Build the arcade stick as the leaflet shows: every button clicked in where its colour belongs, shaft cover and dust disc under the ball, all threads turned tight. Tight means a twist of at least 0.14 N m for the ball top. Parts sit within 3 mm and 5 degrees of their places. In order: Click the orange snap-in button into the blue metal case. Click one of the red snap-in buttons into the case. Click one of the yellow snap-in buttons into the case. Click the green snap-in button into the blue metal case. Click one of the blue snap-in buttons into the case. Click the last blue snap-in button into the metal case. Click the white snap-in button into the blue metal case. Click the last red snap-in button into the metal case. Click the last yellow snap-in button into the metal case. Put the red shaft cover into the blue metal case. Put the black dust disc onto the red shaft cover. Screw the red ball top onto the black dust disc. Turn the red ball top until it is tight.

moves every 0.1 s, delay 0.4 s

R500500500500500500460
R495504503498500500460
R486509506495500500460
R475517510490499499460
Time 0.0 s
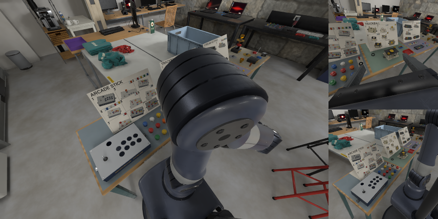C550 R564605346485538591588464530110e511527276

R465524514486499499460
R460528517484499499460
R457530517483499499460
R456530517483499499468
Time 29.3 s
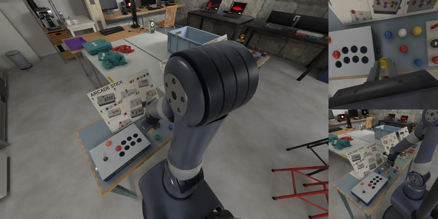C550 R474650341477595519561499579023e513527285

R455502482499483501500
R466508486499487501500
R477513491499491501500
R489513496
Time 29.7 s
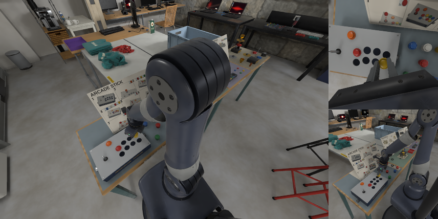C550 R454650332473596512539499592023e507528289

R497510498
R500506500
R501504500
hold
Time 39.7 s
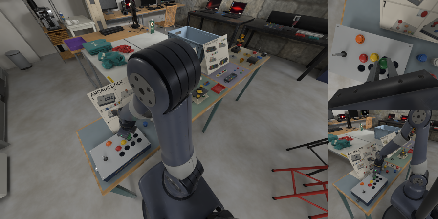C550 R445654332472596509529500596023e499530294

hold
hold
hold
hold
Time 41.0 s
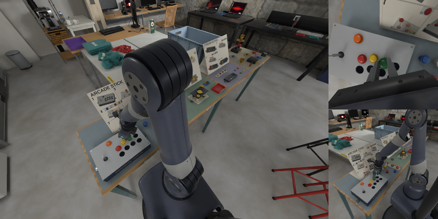C550 R445657332471595509529500596023e497531296

R501505500
R501505500
R501505500
R501504500
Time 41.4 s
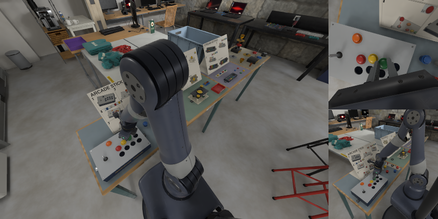C550 R445659332472595509529500596023e496532298

R501504500
R500505500
R500505500
R500505500
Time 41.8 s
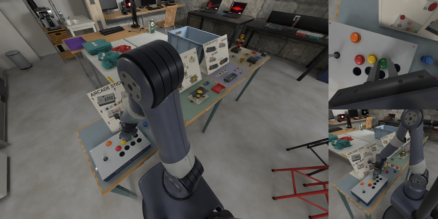C550 R445661332472595509529500596023e494533299

R501505500
R501507500
R500508499
R500510499
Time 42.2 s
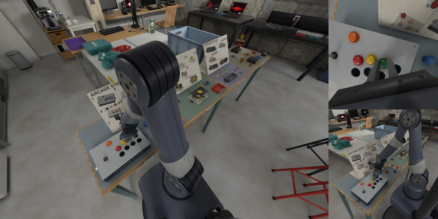C550 R445663332471595509529500596023e493534300

R500500500
hold
hold
hold
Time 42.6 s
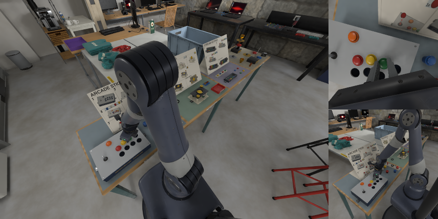C550 R445664333471595509529499596023e492534301

hold
hold
R500500500500500501510
R500500500500500501506
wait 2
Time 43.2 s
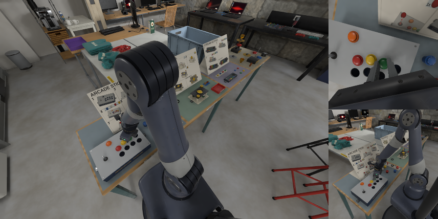C550 R445664332472595509529500596023e492534301

R501496500
R501488501
R505484508500502500500
R513485521500507500500
R520491531500511500500
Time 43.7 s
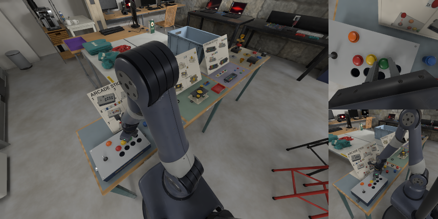C550 R445664332471595509529500596029e492534301

R524496538501513501500
R526499542501514501500
R527500542501515501500
R525503539501514501500
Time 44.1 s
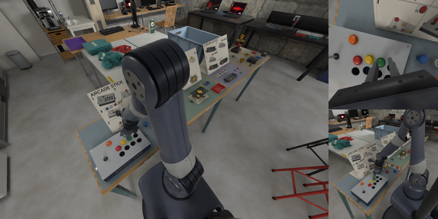C550 R447658337471595510534500594029e497532299

R522509533500513500500
R516515525501510500500
R510520515501505500500
R504520505
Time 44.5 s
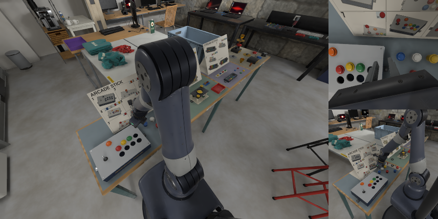C550 R459657356473595517554500584029e501533306

R502514501
R501508500
R500504500
R500502500
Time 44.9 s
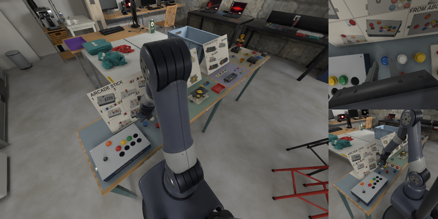C550 R465663365474594521563500577029e500536313

hold
R501500499
hold
hold
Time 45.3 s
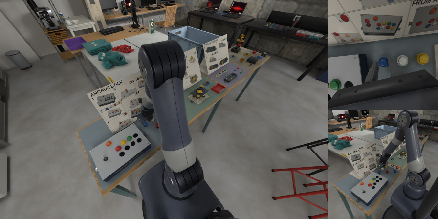C550 R465668366475594521563500577029e498538317

hold
R500504499
R499507499
R499508499
R500507500
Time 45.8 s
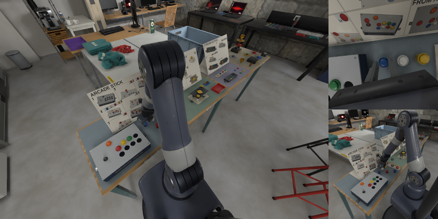C550 R465668366475594521563500577029e498538317

R501505500
R501502500
hold
R500500499
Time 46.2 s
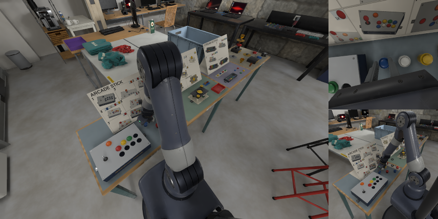C550 R465671365475594521563500577029e497540320

R500500499500500500492
hold
R501500500500500500492
hold
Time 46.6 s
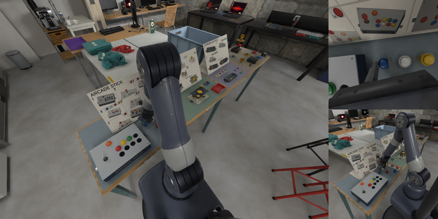C550 R465672365475594521564500577029e497541321

R500500500500500500492
hold
hold
R501490500
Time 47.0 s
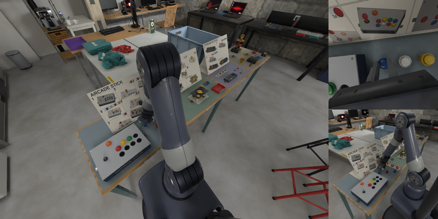C550 R465672365475594521564500577023e497541321

R501477500
R500463499
R498455495500499500500
R493461481500494500500
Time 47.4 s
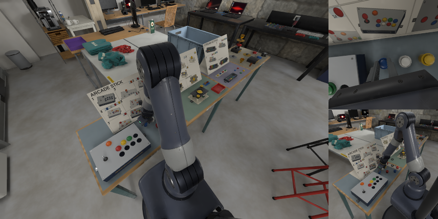C550 R465671365475595521563500577023e496541321

R486474465500489500500
R481488455500487500500
R480497451499486500500
R483505457499487500500
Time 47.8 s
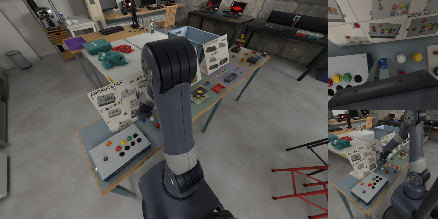C550 R464655363474594521562500578023e502534308

R487511466499489501500
R493513482
R498513493
R500508499
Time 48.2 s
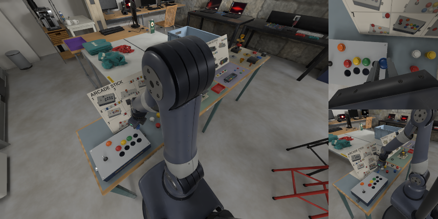C550 R456651344472595515546499589023e505530295

R501504500
hold
hold
R500500500
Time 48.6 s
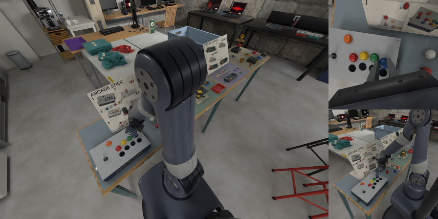C550 R453656337470594513539500592023e502530296

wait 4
R501500500
hold
R501502500
R501504500
R501505500
R501505500
R501505500
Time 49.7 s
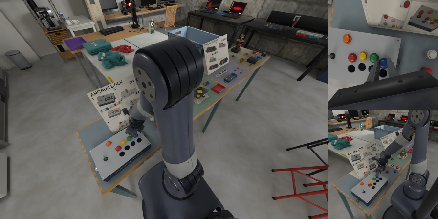C550 R453657337470594513540500592023e502530296

R500505500
R500505500
R501505500
R501505500
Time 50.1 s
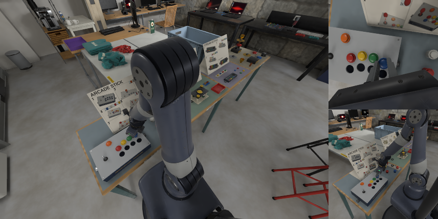C550 R454659338470594513540500592023e500531298

R501505500
R500505500
R500505500
R500505500
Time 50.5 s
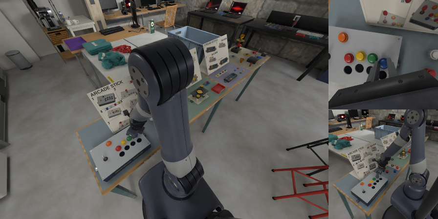C550 R453661338470594513540500592023e498532300

R501506500
R501508500
R500500500500500500500
hold
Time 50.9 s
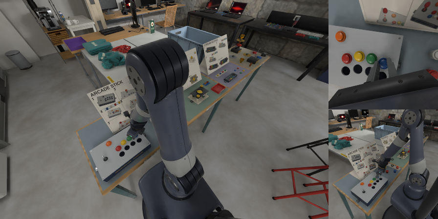C550 R453663338470594513540500592023e497533302

hold
hold
hold
hold
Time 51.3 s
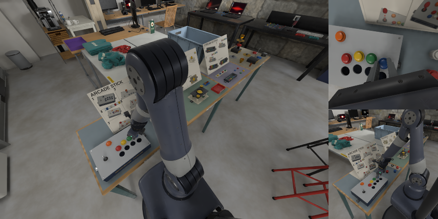C550 R453664338469594513539500592023e497533302

R500500500500500500510
R500500500500500499505
hold
R501494500
R503486501
R512483504500503500500
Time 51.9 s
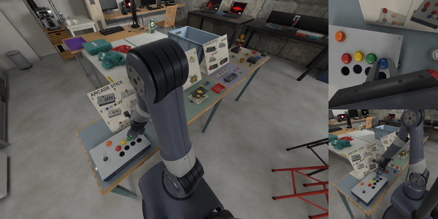C550 R454663338470594513540500592028e497533302

R525486510499509500500
R536492514499514500500
R543497517500516500500
R545500517500517499500
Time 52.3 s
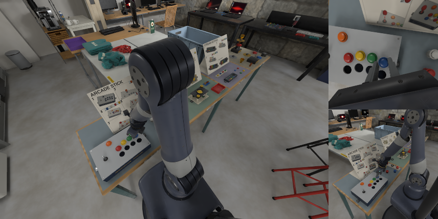C550 R456659338471595514541500591028e501531298

R545500517500517499500
R547501517500518499500
R548501518499518499500
R548501518499518499500
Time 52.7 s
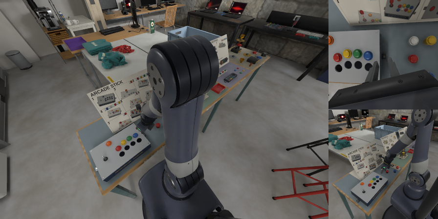C550 R470657344473595518558501582028e507530296

R547500518500517498500
R542503516500516498500
R537508514500516499500
R527516510500511499500
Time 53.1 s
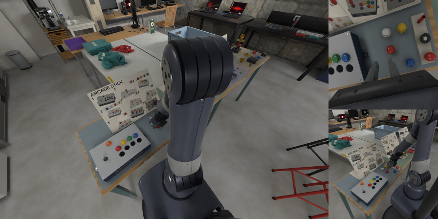C550 R492657353480595524579501562028e514529297

R516522506500505499500
R508522503
R504515500
R501508499
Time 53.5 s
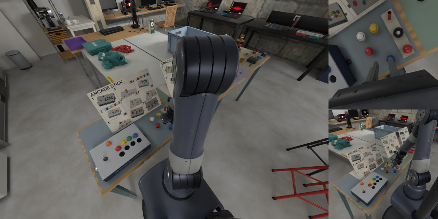C550 R507660359486595527590501544028e517530303

R500505499
hold
hold
hold
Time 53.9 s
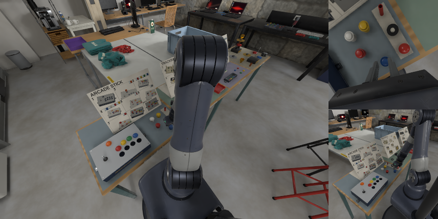C550 R510667360487595527590500543028e518533311

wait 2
R501500502
R502501503
R502504502
R502507500
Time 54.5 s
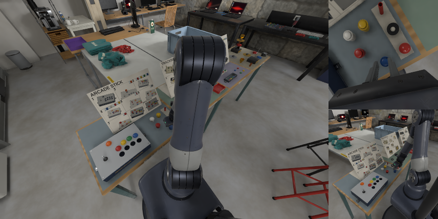C550 R509668359487595527590500543028e518534312

R501508500
R500507500
R500504500
R500503499
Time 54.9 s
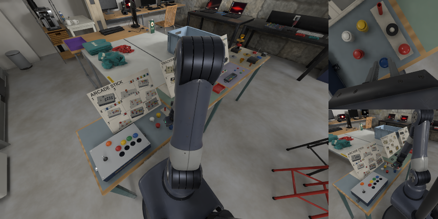C550 R510669360487595527590500543028e518534313

hold
R500500500
hold
R500500500500500500492
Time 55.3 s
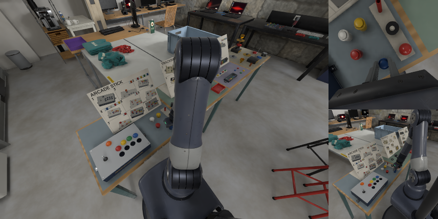C550 R510672360487595527590500543028e518536317

hold
R500500500500500500492
R500500500500500500492
hold
hold
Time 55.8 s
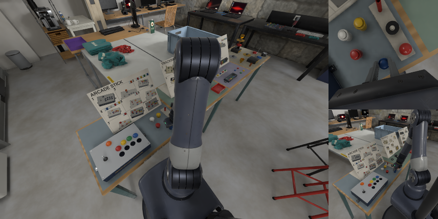C550 R510672360487595527590500543027e518536318

R500490500
R500478500
R500465500
R498457498
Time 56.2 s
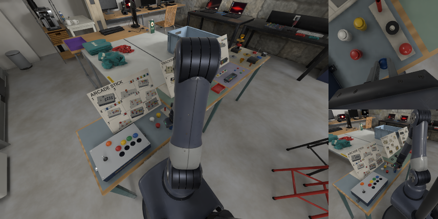C550 R510672360487595527590500543023e518536318

R489462491500495500500
R478472484500490500500
R468485478500485500500
R462495474499483501500
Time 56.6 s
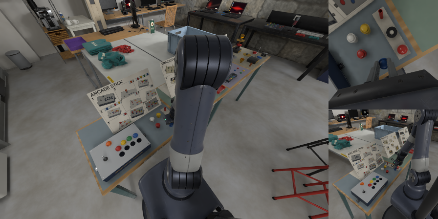C550 R510661360487595527590500543023e518532307

R460500472499482501500
R459500472500482501500
R458500471500482501500
R458500471500482501500
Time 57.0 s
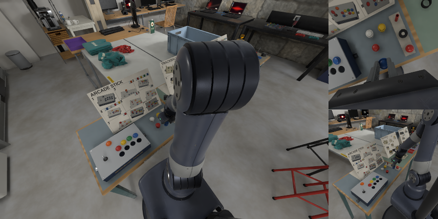C550 R499650353484595525582499557023e516528288

R459501471499481501500
R460500471499482501500
R459500471499482501500
R459500471499481501500
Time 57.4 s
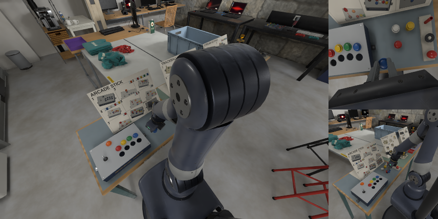C550 R482650340478595520564499577023e516527283

R459500471499481501500
R459500471500482501500
R459500471500482501500
R461502472499483501500
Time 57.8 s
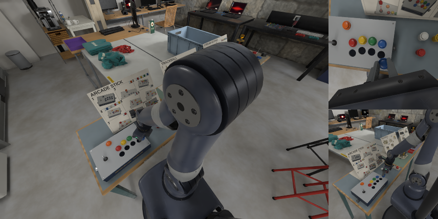C550 R462651326473596512538499593023e513527283

R468507477499486501500
R478512485499490501500
R488513492499494500500
R497511498
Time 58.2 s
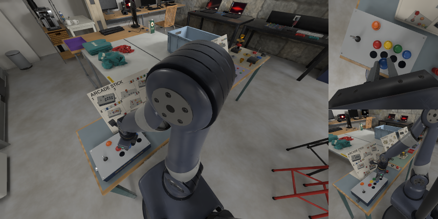C550 R447650315471595506515499599023e509528284

R501507500
R501504500
hold
hold
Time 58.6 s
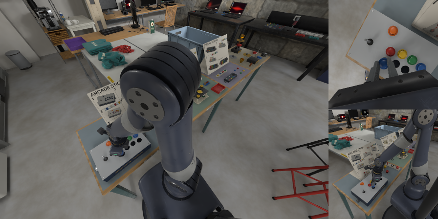C550 R439656309471596501503500600023e498530288

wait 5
R501500500
hold
R501502499
R501504499
R501505500
R501504501
